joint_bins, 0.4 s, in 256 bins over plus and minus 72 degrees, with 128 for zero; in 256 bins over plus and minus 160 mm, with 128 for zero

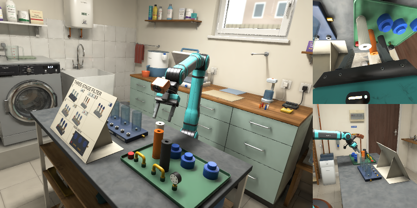R joints -59 -11 109 0 47 0, 376 524 1017, 29 49 -82, -86 51 0, 66. Base. Camera 528 1410 1378, -13 -94 -31, -99 11 7

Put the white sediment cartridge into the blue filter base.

128 131 129 127 124 130 153 128 128 128
